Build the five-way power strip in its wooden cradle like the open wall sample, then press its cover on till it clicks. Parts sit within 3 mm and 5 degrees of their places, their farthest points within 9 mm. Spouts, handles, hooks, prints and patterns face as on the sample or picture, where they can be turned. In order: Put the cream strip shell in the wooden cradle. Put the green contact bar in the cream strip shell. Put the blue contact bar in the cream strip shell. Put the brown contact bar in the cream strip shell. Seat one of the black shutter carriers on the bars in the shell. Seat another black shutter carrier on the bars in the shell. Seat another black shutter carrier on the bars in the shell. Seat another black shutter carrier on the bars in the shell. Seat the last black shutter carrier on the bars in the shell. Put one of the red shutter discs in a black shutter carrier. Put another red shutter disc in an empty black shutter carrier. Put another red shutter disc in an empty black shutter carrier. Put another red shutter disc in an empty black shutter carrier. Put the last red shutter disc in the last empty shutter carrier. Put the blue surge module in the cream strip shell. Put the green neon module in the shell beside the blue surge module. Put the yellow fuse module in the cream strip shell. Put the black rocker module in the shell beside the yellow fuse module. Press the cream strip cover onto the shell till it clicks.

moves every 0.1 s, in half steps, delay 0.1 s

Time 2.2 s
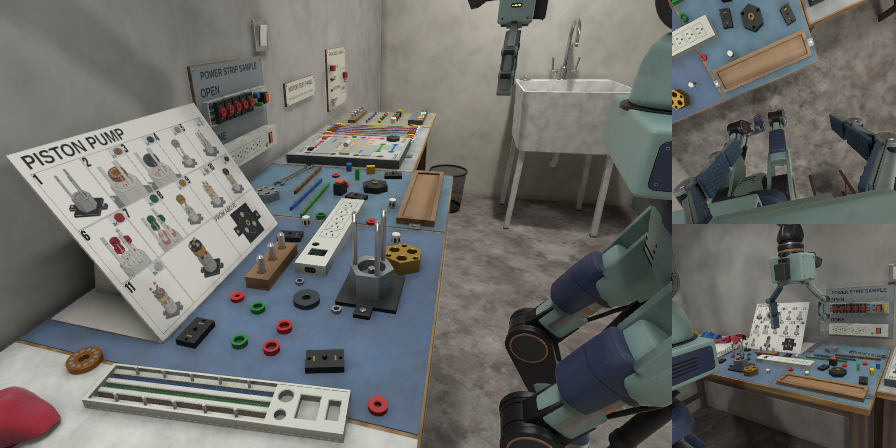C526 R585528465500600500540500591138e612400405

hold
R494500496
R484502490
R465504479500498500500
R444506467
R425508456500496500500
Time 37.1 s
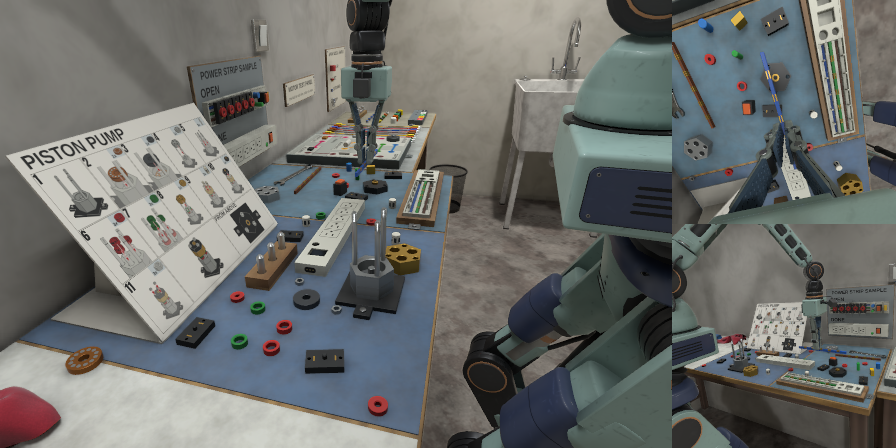C526 R516560466498600498595502470005e541425415

R597520475
R583530478497500499500
R552542484497500499500
R527548491
R510540497
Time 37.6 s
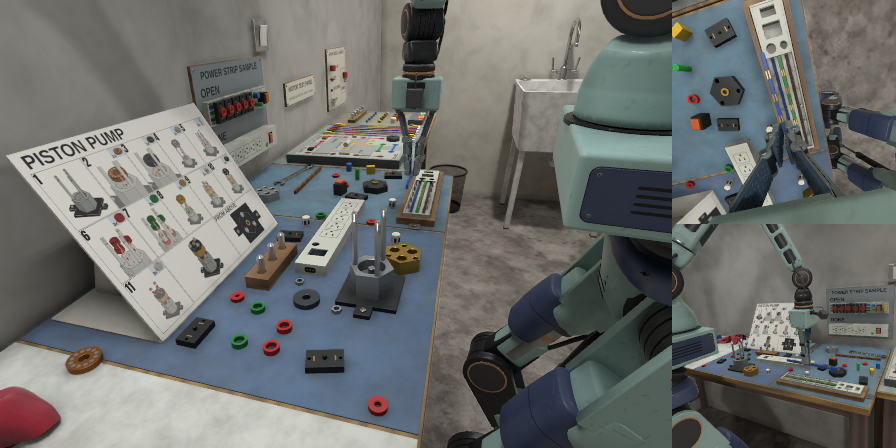C526 R539567460498600496596501471005e552422420

R502526499
R500512500
hold
hold
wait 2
R500502500
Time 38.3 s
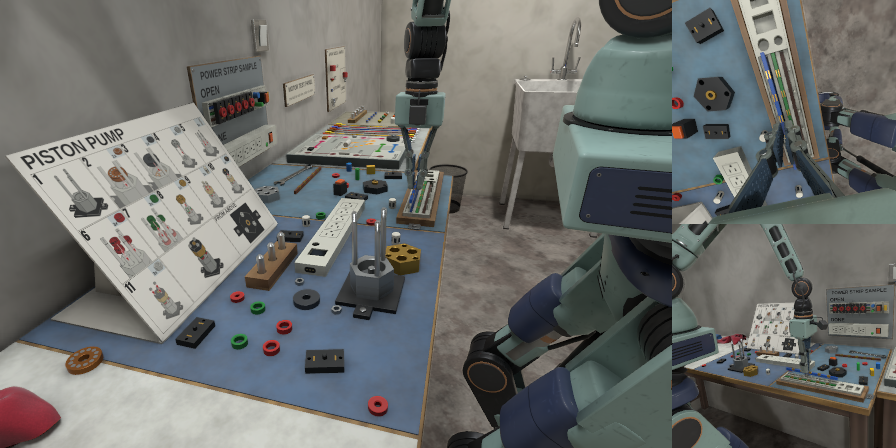C526 R540573460498600496596501471005e551425424

R500504500
R500508500
R500510500
R500510500
R500510500
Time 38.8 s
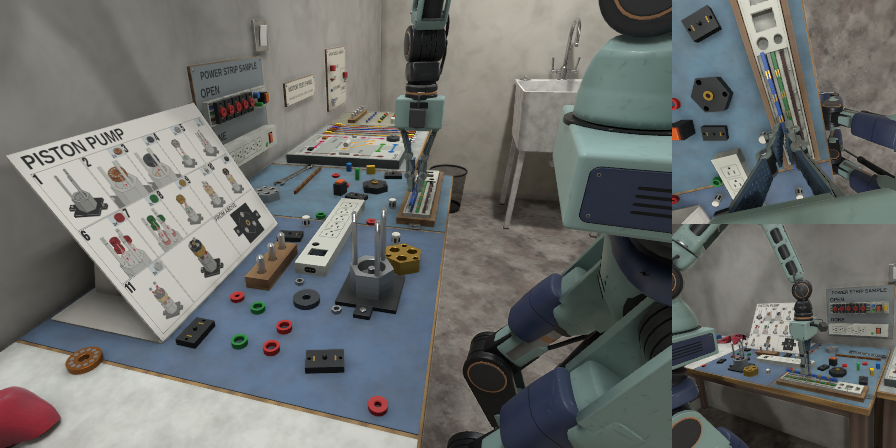C526 R540575460498600496596501471005e550426425

R500510500
R499508503
R501508502
R500508500
R500508500
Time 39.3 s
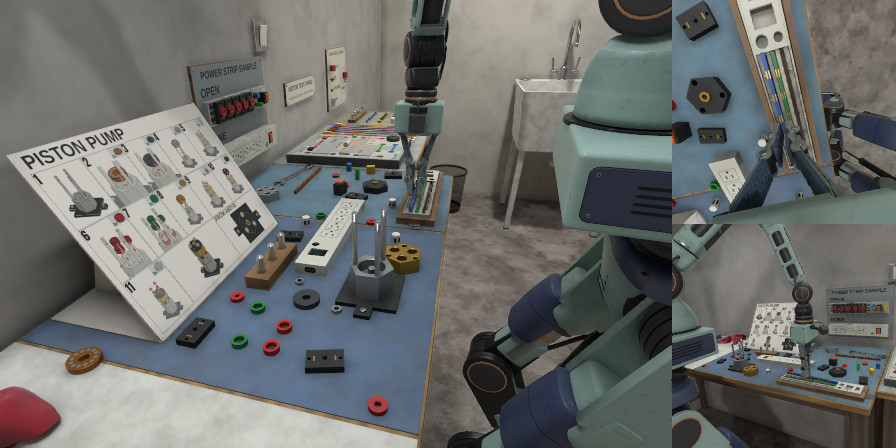C526 R540578460498600496596501471005e550428427

R500506500
hold
hold
R500500500500500500510
R500500500500500500504
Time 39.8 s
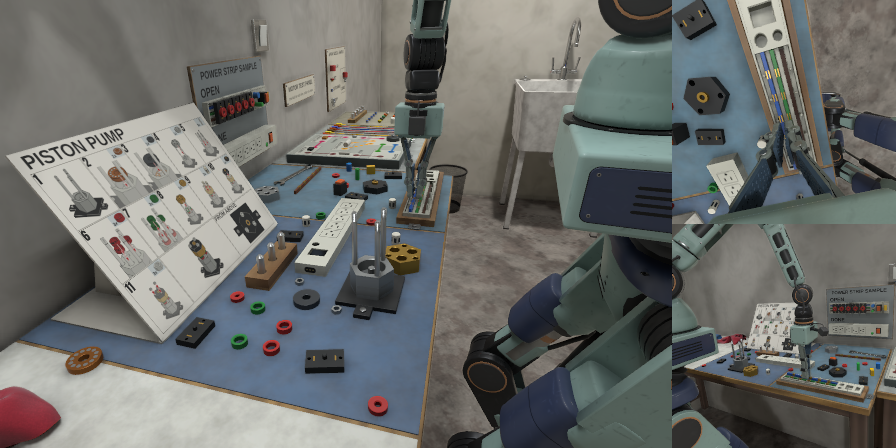C526 R540579460498600496596501471005e550429427

hold
hold
hold
hold
R500488500
